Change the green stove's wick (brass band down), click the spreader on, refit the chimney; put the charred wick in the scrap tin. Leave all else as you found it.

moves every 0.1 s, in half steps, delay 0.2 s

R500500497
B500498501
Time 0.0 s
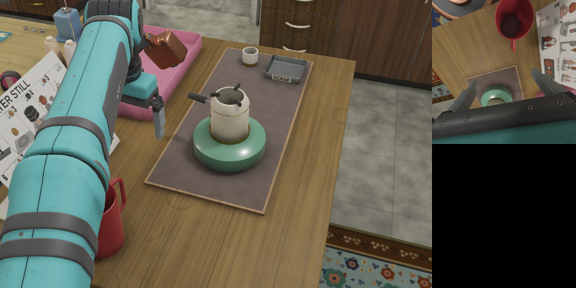C544 R458648415500600500407500537110

B498492504
B496484508
B494474513
B493466517
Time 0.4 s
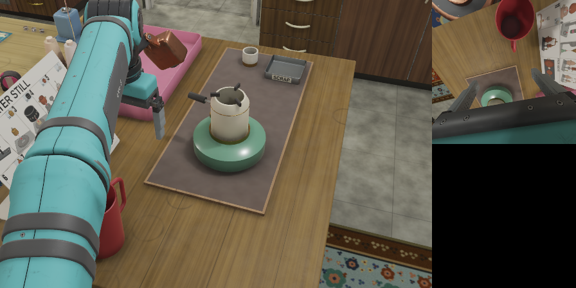C544 R458648414500600500407500536110

B492458521
B491451524
B490445527
B488439530
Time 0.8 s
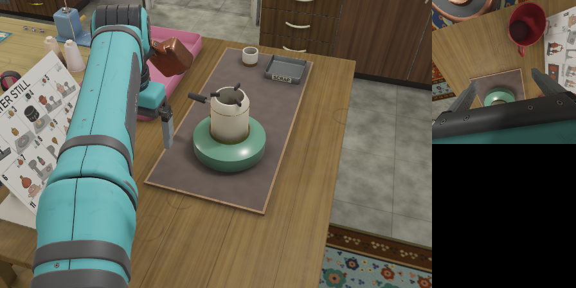C544 R463648406500600500405500531110

B487434532
B487430534
B487427536
B486425537
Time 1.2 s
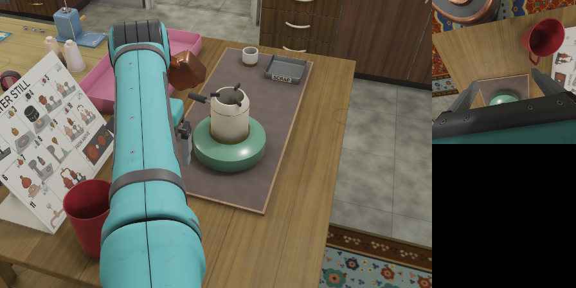C544 R473648392500600500403500523110

B486423538
B486424538
B486425537
B486428535
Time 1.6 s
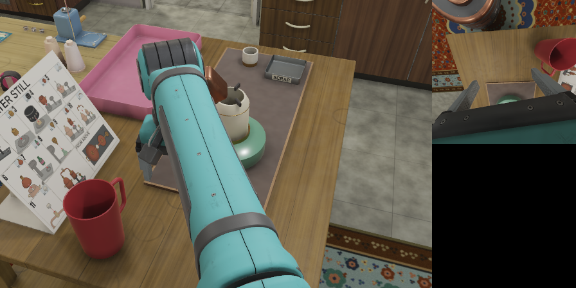C544 R486647378500600500401500513110

B487431534
B488435533
B489440530
B490445527
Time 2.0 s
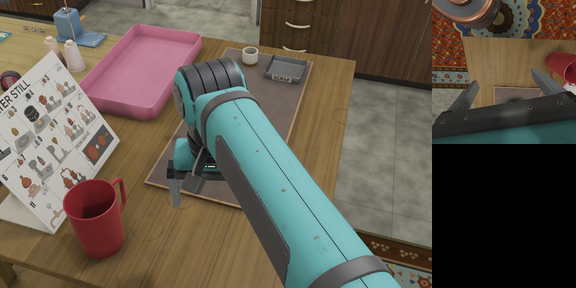C544 R500647365500600500400500503110

B491452523
B492460520
B493468516
B495476512
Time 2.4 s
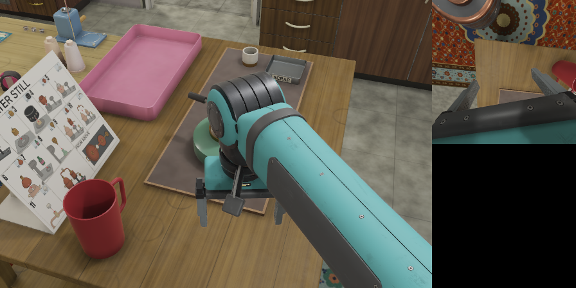C544 R511647356500600500400500496110

B497485507
B499493503
B502496502
B505494504
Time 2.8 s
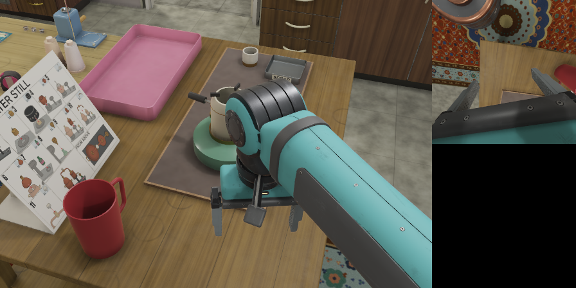C544 R516647353500600500400500493110

B510488508
B514481511
B518475514
B522470517
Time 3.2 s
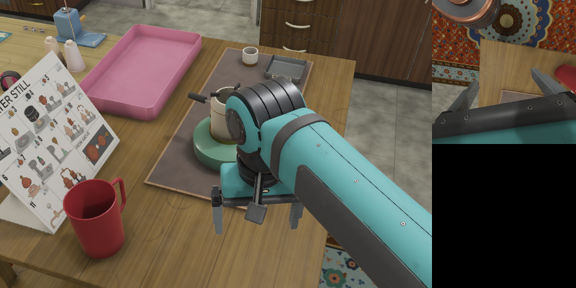C544 R516648355500600500400500492110

B526466521
B529462524
B532457526
B536453528
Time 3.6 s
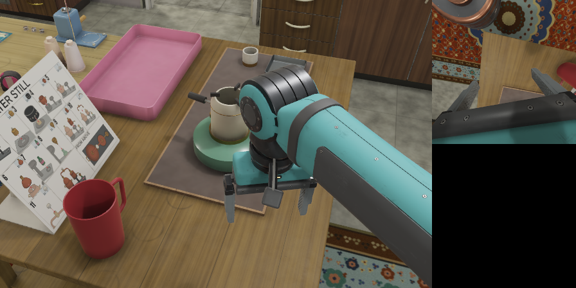C544 R521648362500600500401500487110

B539449530
B542447532
B544444534
B546442536
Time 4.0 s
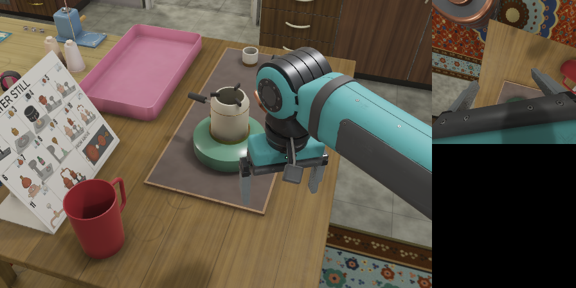C544 R528648373500600500402500479110

B547439537
B548438538
B549437538
B549437538
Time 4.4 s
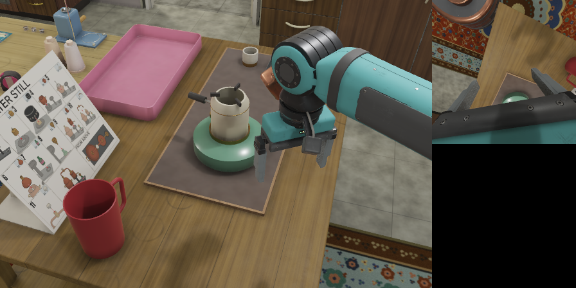C544 R534648387500600500405500469110

B549437538
B549438538
B548439537
B546441536
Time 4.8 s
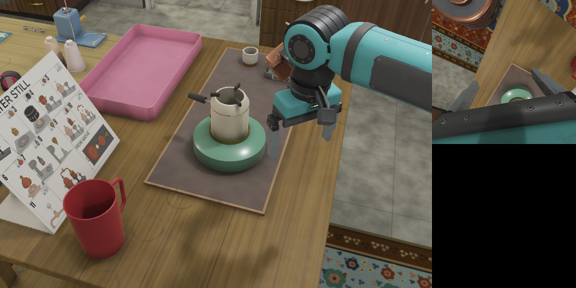C544 R540648403500600500409500459110

B544443535
B543445533
B541448531
B538451529
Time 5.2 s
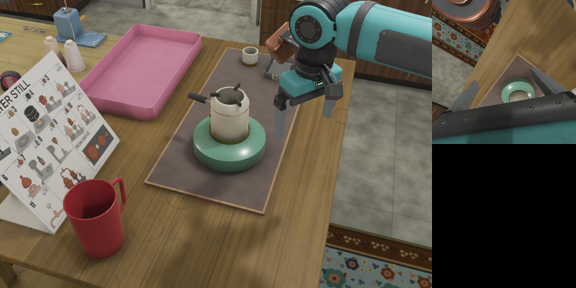C544 R544647419500600500413500450110

B534455528
B531459525
B527464522
B524468519
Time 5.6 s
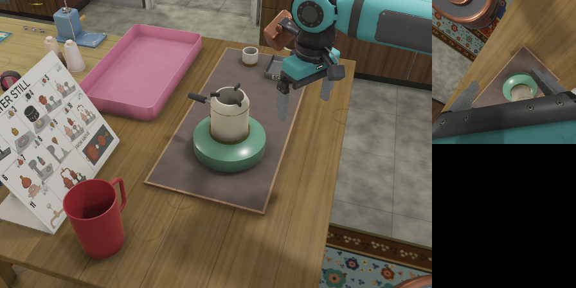C544 R546648432500600500418500443110

B520473516
B516478513
B512484509
B508490506
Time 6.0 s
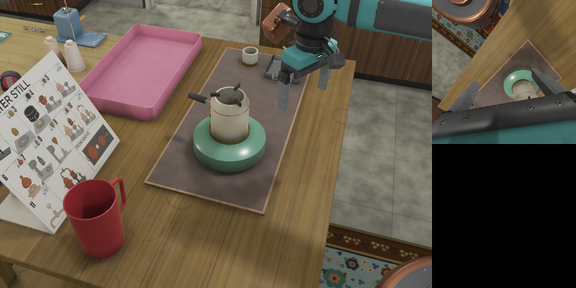C544 R547648440500600500421500439110

hold
hold
hold
hold
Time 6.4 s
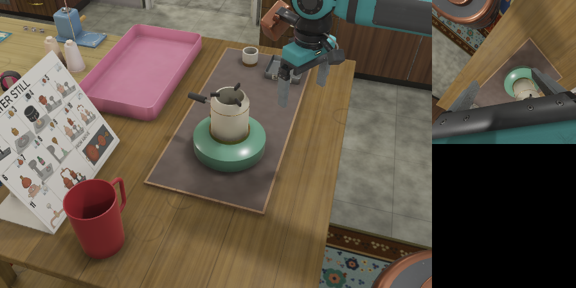C544 R547648442500600500421500438110

hold
R485502511500496500500
R465504523500490500500
R433510543500482500500
R406514558500474500500
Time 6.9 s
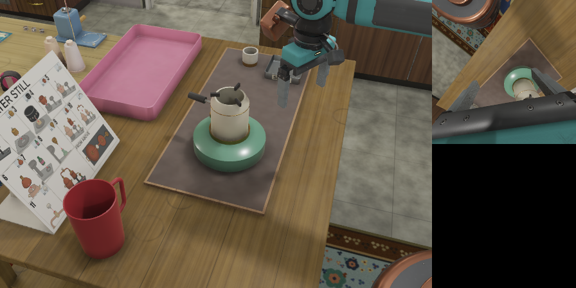C544 R546647442500600500422500438110

R387516569500470500500
R381516574500466500500
R379516575501466502500
R387516572501468502500
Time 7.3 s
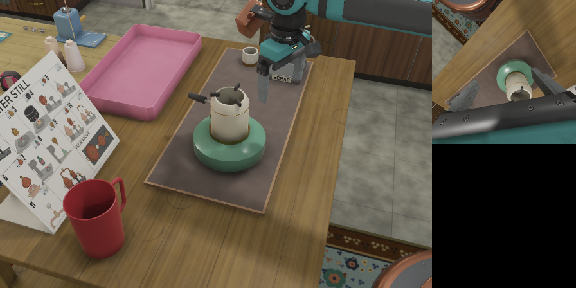C544 R533649451501600500430500429110

R406512561500474503500
R431510545498482501500
R462504525
R484502512501494502500
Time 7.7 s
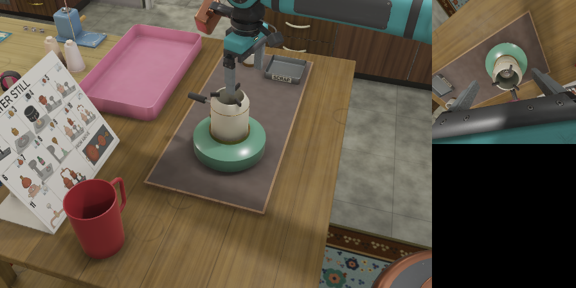C544 R514652463501600500444500417110

R498500504501498502500
hold
hold
hold
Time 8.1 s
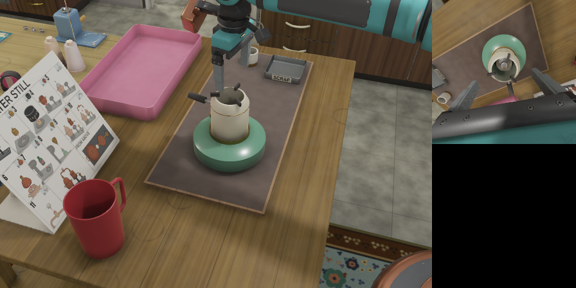C544 R509652466500600500448500414110

hold
hold
R504500499
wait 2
R503516500
R498534501
R497558502
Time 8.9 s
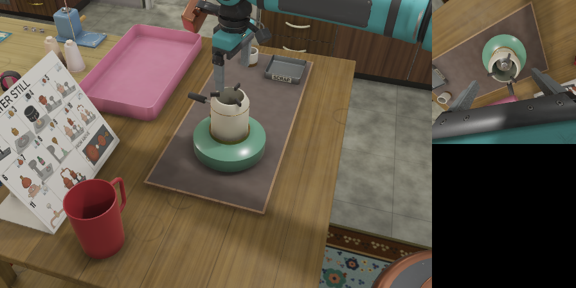C544 R509652466500600500448500415110

R497574502
R500582503
R501584502
R503582500
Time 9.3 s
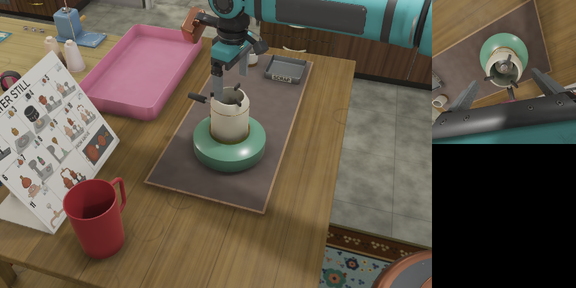C544 R508661467500600500448500415110

R503580500
R502570499
R502554499
R502534499
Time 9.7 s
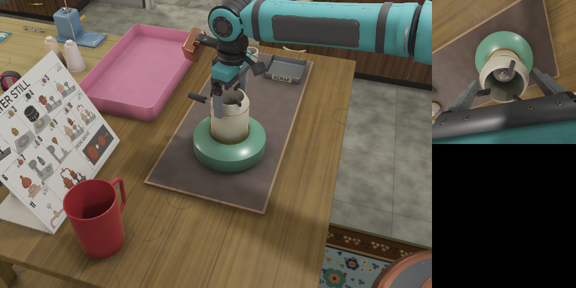C544 R508674467500600500448500415110

hold
hold
R503500500500500500481
hold
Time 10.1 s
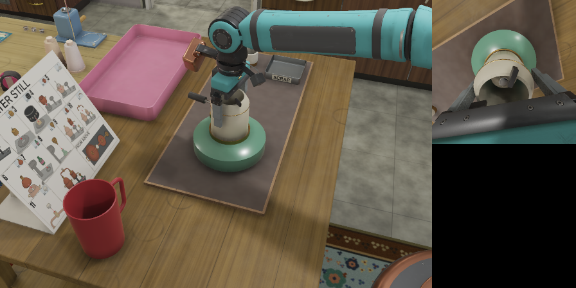C544 R508680467500600500448500415110

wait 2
R504498499
R504482499
R503460500500500500490
R502424499
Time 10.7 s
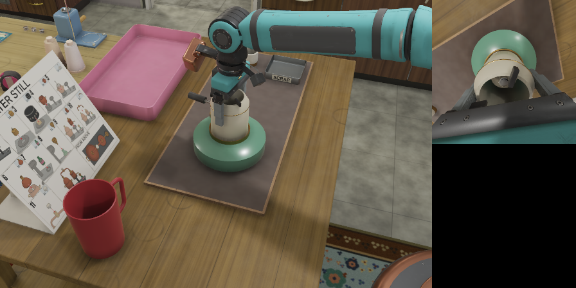C544 R508680467500600500448500415099

R496396495
R474384481501500502500
R450394465
R420428447
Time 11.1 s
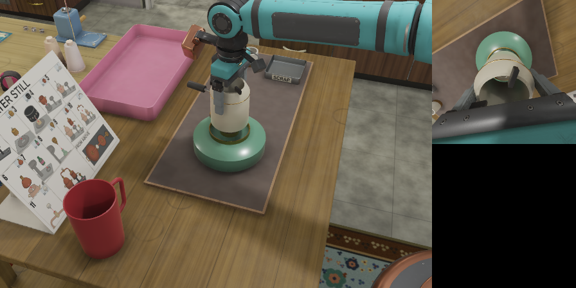C544 R508668466500600500448500415099

R402462435
R390488429
R387504426
R394528428
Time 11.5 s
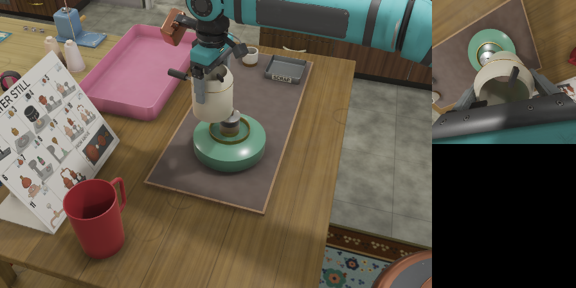C544 R495657459500600500448500415099

R404554436
R428586451
R451610466
R474626481
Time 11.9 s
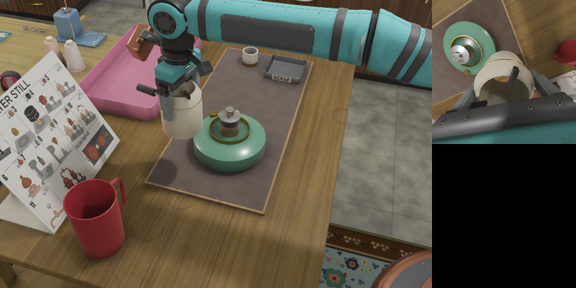C544 R477662448500600500448500415099

R491630491
R499620498
R503600500
R503572500
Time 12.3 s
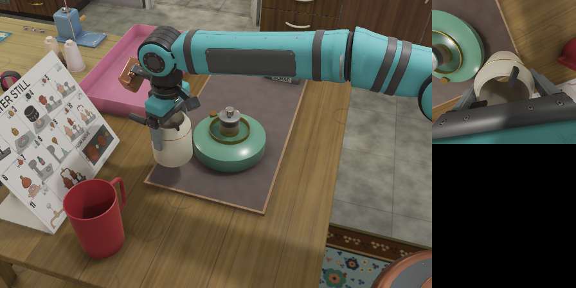C544 R472682444500600500448500415099

R503548500
R502532499
R502522499
R502514499
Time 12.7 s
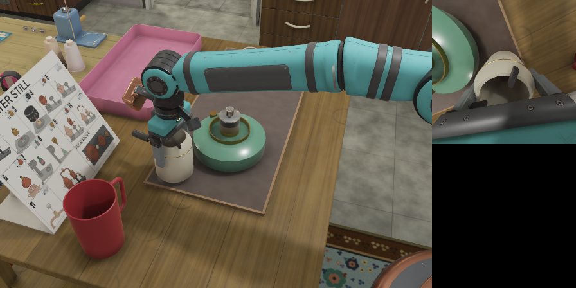C544 R472695444500600500448500415099

hold
hold
R503498500
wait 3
R502500499500500500511
hold
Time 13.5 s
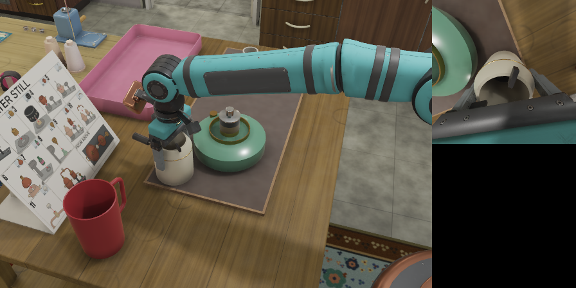C544 R472697444500600500448500415099

hold
hold
R503498500
R503486500
R504468499
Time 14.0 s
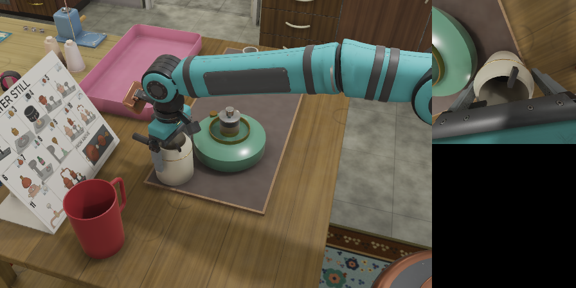C544 R472697444500600500448500415110

R504436499
R506404501
R516384508
R531382519
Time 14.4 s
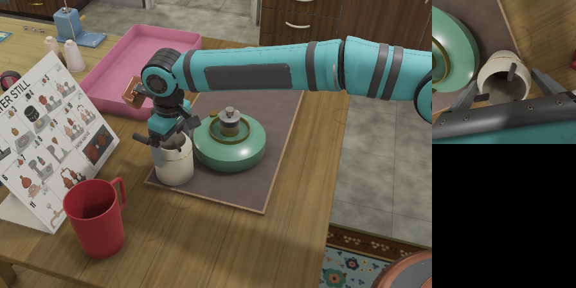C544 R472691444500600500448500415110

R561410537
R589446555500500500460
R610480567500500500460
R619496572500500500460
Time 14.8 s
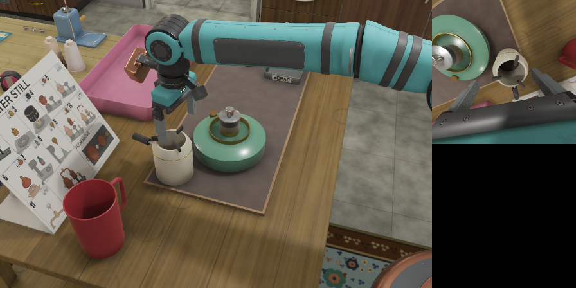C544 R478673448500600500448500415110

R619504572500500500462
R616506572
R599506562
R576504547
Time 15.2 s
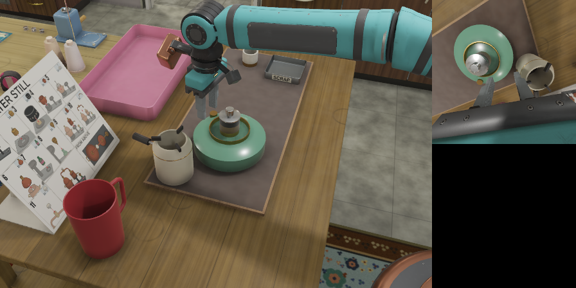C544 R496672459499600500448499415042

R545502529
hold
hold
hold
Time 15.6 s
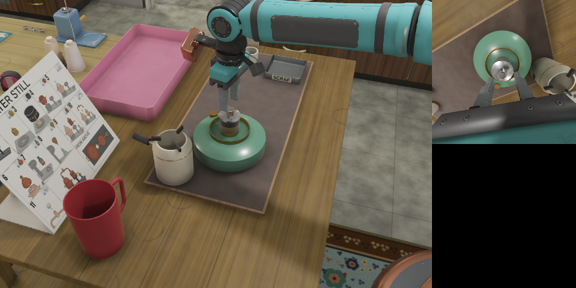C544 R508673466500600500448499415042

hold
R503510500
R503522500
R503534500
R503540500
R502538499
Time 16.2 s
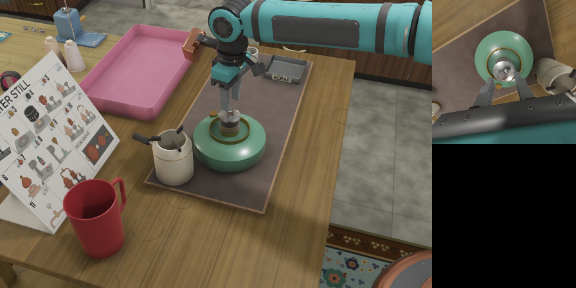C544 R508674467500600500448500415042

R502532499
R502522499
hold
R503504500
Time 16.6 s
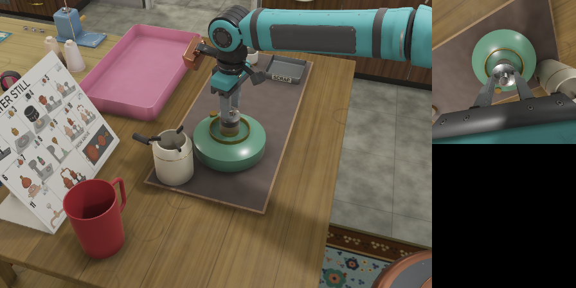C544 R508680467500600500448500415042

R503500500500500500468
hold
hold
hold
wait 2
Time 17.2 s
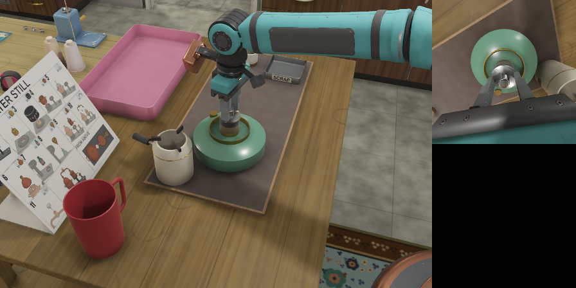C544 R508682467500600500448500415042

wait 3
R503494500
R503486500
R503478500
R503472500
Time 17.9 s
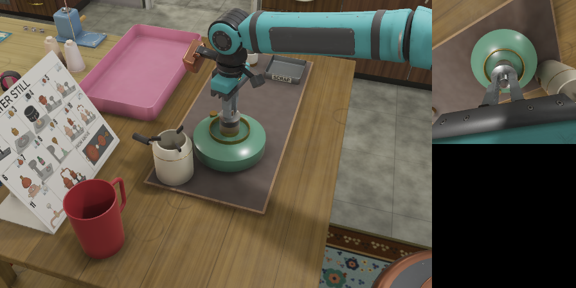C544 R508681467500600500448500415020

R503474500
hold
R502498499
hold
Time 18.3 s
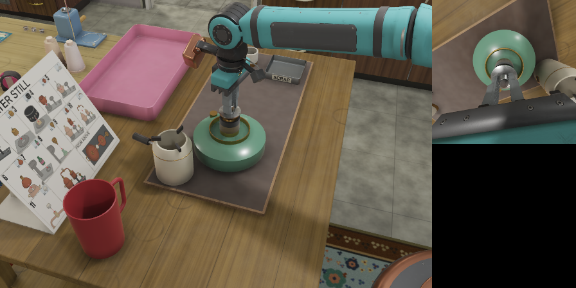C544 R508678467500600500448500415020

hold
hold
R498488511
R491480529
R480480564
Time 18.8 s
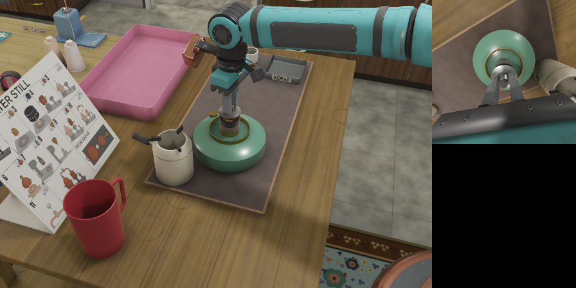C544 R508678467500600500448500415020

R469490597
R460502620
R455512629
R458530624
